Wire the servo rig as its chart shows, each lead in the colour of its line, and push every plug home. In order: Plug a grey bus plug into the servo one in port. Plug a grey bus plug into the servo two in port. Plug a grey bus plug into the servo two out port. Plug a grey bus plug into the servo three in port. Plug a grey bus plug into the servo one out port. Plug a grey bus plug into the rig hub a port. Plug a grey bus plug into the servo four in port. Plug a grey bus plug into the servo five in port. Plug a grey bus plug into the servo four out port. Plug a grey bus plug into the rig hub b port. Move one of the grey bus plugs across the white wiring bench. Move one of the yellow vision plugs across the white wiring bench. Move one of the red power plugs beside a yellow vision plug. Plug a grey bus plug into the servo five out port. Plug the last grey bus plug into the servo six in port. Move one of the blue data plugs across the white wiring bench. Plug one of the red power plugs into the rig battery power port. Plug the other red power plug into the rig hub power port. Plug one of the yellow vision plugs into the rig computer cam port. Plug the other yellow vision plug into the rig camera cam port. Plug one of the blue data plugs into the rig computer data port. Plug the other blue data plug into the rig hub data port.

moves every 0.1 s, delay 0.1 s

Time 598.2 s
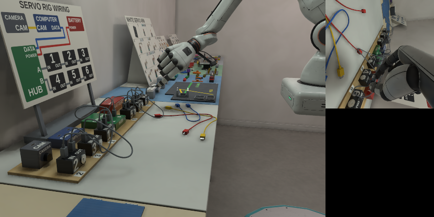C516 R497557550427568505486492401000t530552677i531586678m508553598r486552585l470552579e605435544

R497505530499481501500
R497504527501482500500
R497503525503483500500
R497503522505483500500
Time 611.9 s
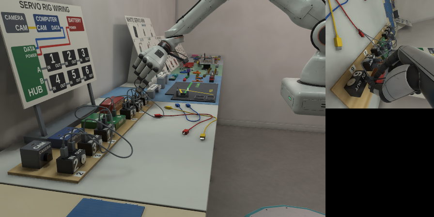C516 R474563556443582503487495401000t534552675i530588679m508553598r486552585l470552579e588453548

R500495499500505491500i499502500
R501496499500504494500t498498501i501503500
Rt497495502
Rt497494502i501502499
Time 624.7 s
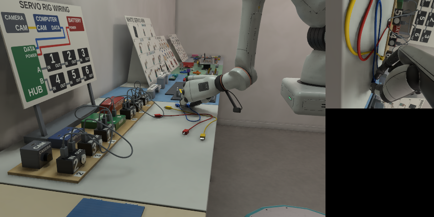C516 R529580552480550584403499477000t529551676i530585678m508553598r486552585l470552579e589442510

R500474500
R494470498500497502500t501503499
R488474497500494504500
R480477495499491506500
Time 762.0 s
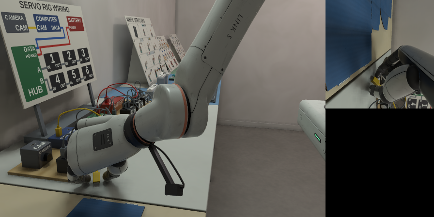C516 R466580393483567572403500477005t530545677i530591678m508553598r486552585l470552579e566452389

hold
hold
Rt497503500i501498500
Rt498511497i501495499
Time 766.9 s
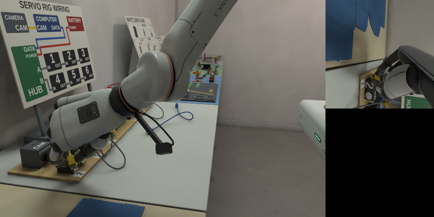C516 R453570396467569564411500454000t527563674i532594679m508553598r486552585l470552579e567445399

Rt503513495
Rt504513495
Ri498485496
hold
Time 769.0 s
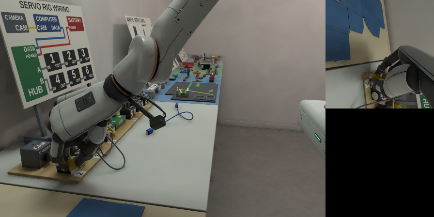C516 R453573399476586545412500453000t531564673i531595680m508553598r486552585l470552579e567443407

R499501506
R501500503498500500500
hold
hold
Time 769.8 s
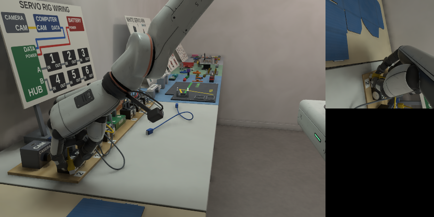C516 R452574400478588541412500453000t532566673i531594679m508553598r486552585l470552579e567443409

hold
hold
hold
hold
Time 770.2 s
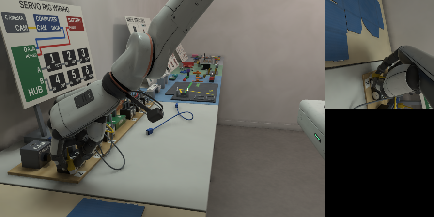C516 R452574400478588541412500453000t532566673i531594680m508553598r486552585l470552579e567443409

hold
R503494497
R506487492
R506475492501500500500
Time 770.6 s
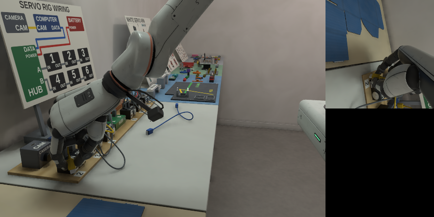C516 R453571398478588541412499453000t532565673i531594680m508553598r486552585l470552579e569441409

R503468496
R502470499500498502500
R502478501499496504500
R501486502499495504500
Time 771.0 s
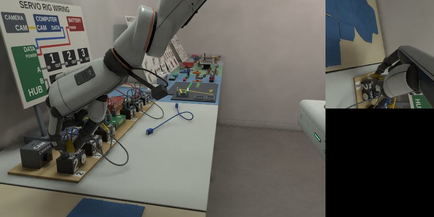C516 R454560397473587541413497450000t532564673i531595680m508553598r486552585l470552579e575436410

R501492501498495503500
R501495500498495503500
R501494501498495502500
R501493502498495501500
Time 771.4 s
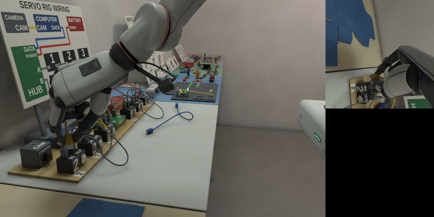C516 R453557396467587536418492444000t531564673i531595680m508553598r486552585l470552579e577434412

R501493501498495501500
R500493501499495500500
R500493501500495499500
R499493501500496499500
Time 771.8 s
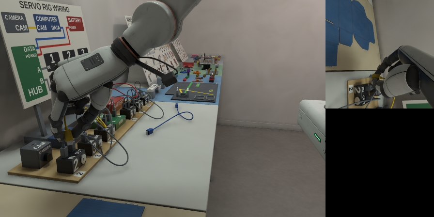C516 R453554396464587533422491439000t531564674i531595680m508553598r486552585l470552579e578433414

R500493500501496499500
R500492500502496499500
R499492500503496499500
R499493499503497499500
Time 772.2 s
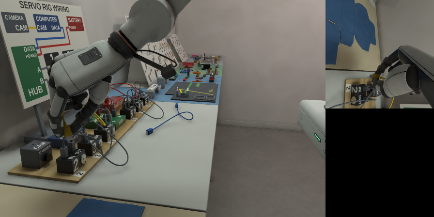C516 R452551396464587534425495434000t531564674i531595680m508553598r486552585l470552579e579433414

R500495499502498500500
R501496500501499500500
hold
hold
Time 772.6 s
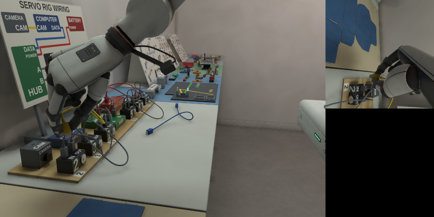C516 R452550396463586535427497432000t531564674i531595680m508553598r486552585l470552579e579432414

hold
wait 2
R495498505502497504500
R489498509504495507500
R487499512503493507500
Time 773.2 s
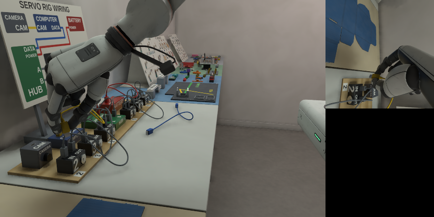C516 R450550397461585536428496431000t531564674i531595680m508553598r486552585l470552579e579433414

R487499512502492507500
R486499512501490507500
R485499512500490505500
R484499514499489504500
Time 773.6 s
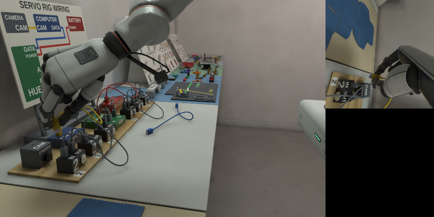C516 R443549401448579534437492423000t531564674i531595680m508553598r486552585l470552579e576435417

R483498514499488503500
R482498514499487502500
R481498514500487500500
R480498515502486498500
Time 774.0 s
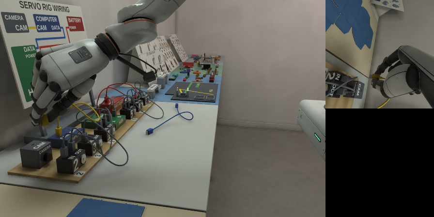C516 R434549406439577522455489412000t531564674i531595680m508553598r486552585l470552579e568441424

R479498515504485497500
R482499514505487496500
R484500512505490497500
R486502511503493498500
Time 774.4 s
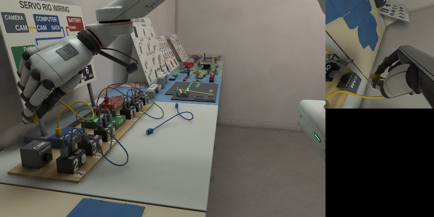C516 R425549411440578515473498404000t531564674i531595680m508553598r486552585l470552579e559450429

R488507510501495499500
R490514509500497501500
R493518508500498501500
R496520504
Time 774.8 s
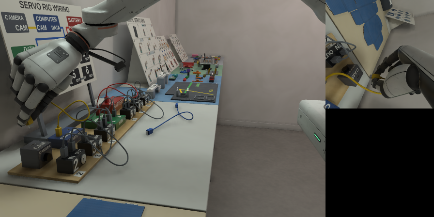C516 R420553415440579512480500402000t531564674i531595680m508553598r486552585l470552579e555456431

R499516501
R502509500500500501500
hold
hold
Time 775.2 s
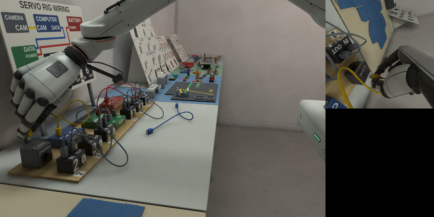C516 R419561416440579512481500402000t531564674i531595680m508553598r486552585l470552579e552460432

hold
R503501500499497505500
R506503501497494509500
R507504502497493511500
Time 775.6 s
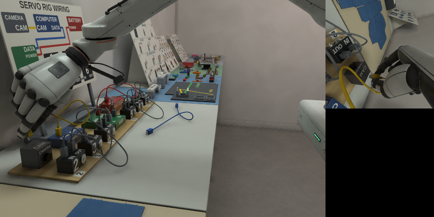C516 R419561415436576509484498401000t531564674i531595680m508553598r486552585l470552579e553460433

R506503502497493512500
R506504501497493512500
R506504502497494511500
R504502502498496507500
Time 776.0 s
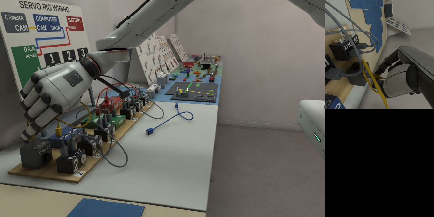C516 R421562415423564499495492400000t531564674i531595680m508553598r486552585l470552579e553461436

hold
hold
hold
R502501501499500501500
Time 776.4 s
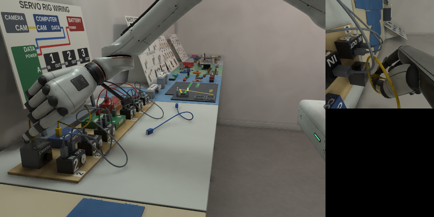C516 R421562415420560496498490400000t531564674i531595680m508553598r486552585l470552579e552461437

R502502502498501502500
hold
R501499501
R501500500
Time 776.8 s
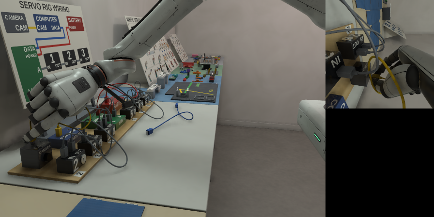C516 R421563416419559496497489401000t531564674i531595680m508553598r486552585l470552579e552462437

R501502500
R501503500
R501503500
R502503501
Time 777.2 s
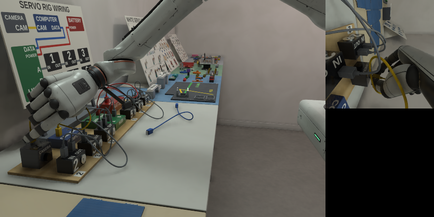C516 R421564416419559496497489401000t531564673i531595680m508553598r486552585l470552579e552463437

R502504501
hold
hold
hold
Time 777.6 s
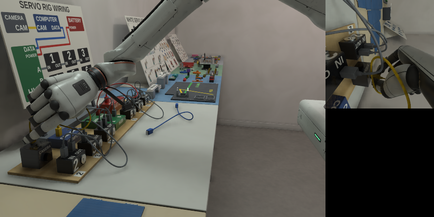C516 R421565416419559496497488401000t530565673i531595680m508553598r486552585l470552579e551463437

R501504501
R501505501
R502506501
R502507501
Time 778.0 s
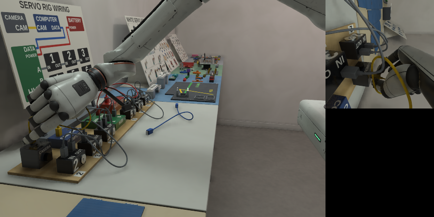C516 R421565416419559495497488401000t530565673i531595680m508553598r486552585l470552579e551464437

R502508501
R502508501
R502508501
hold
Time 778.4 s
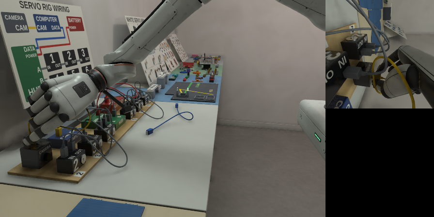C516 R421566416419559495497488401000t529565673i531596680m508553598r486552585l470552579e551464438

Rt502511495
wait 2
R502506501t501511496
R502507502
hold
R502507501
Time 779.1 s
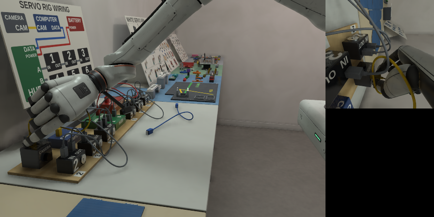C516 R421566416419559495497488401000t528566673i530596680m508553598r486552585l470552579e551465438

hold
hold
R502502501
R502499501
R502498501
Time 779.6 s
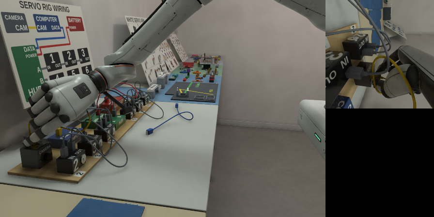C516 R421566416419559495497488401000t528566673i530596680m508553598r486552585l470552579e551464438

hold
hold
Rt503486503i499505499
R501500501t509486502i497505499
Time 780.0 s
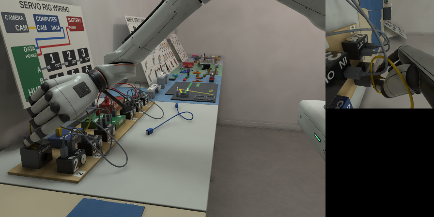C516 R421566416419559496497488401000t530565673i531596680m508553598r486552585l470552579e551464437

Rt510486501i497505499
Rt511484501i498502499
Rt510480502i501498499
Rt509476504i502497500
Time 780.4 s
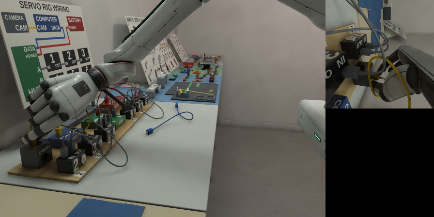C516 R421565416419559496497489401001t533554673i528601678m508553598r486552585l470552579e551463437

Rt508477504i502497500
Rt495494503
Rt491509501i500498500
Rt492513499i500497499
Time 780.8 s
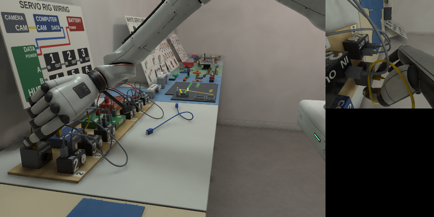C516 R421566416419559496497489401021t538533678i530598678m508553598r486552585l470552579e551464437

Rt496511498i500496499
Rt498506499i500496499
Rt499504499i499496499
R504495500t499506499
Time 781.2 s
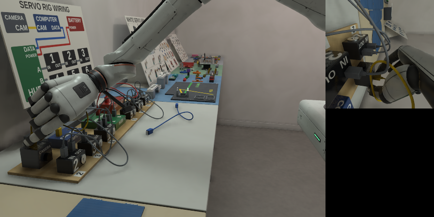C516 R421566416419559496497489401009t532545677i530597678m508553598r486552585l470552579e551464437

R507490498t499508498i499495500
R514482498t499508498
R524476500t500499500i500497500
R531471501501500498500t501496501i501500500
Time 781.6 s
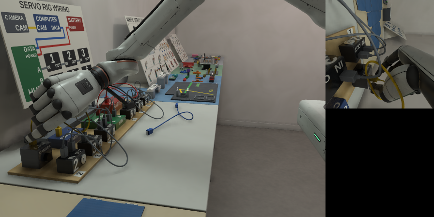C516 R425561415419559496497489401000t530553675i529593678m508553598r486552585l470552579e556456437

R532470499502501495500t500494502i501503500
R531471497503503492500t499496501i500503500
R530473494505505490500i500502500
R527476493506505490500t499498500
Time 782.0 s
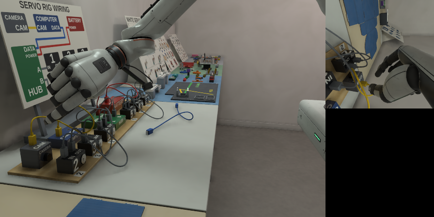C516 R439549415424565501493493401006t530547677i530596678m508553598r486552585l470552579e569440433

R521482494505505492500i500501500
R513488497503504494500
R506494499
hold
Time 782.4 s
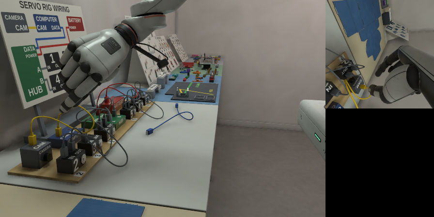C516 R447543414431571510486500401008t530546677i530597678m508553598r486552585l470552579e577434430

hold
hold
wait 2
R502499499
hold
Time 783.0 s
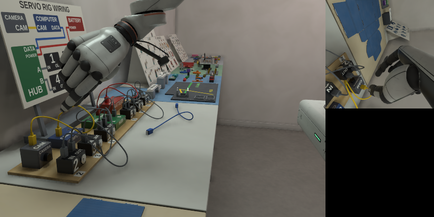C516 R447543414431572510486500401008t530546677i530597678m508553598r486552585l470552579e577434430

hold
hold
R512494509500502499500
R525489517500505498500
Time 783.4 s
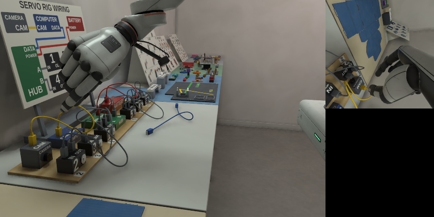C516 R448543414431572510486500401008t530546677i530597678m508553598r486552585l470552579e578433430

R534485525499507498500
R538487531499508498500
R537490536500510498500
R536493539500511498500
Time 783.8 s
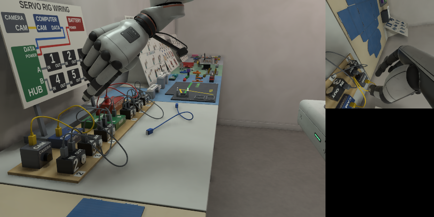C516 R462537426434574516475499403008t530546677i530597678m508553598r486552585l470552579e593425431

R533496541500511499500
R532498543500512499500
R531499542501512499500
R531499542501512499500
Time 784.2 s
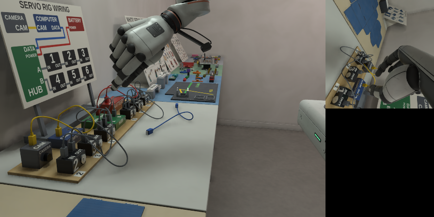C516 R476536445438574526459499409008t530546677i530597678m508553598r486552585l470552579e604421432

R531499543501513499500
R530500543501514500500
R527503544500516501500
R524507544500518502500
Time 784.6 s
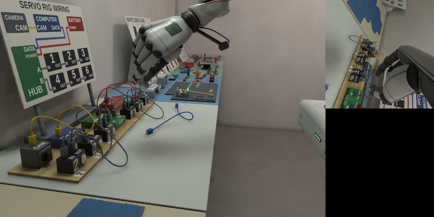C516 R489536464444574538443498418008t530546677i530597678m508553598r486552585l470552579e611419432

R520509543501518503500
R517510543501519503500
R516511543501519502500
R516512543502519501500
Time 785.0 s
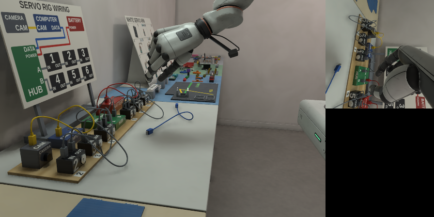C516 R496539481451572549425494434008t530546677i530597678m508553598r486552585l470552579e612419433

R516511544503519500500
R516511546503519499500
R516511546503519499500
R516511547503519498500
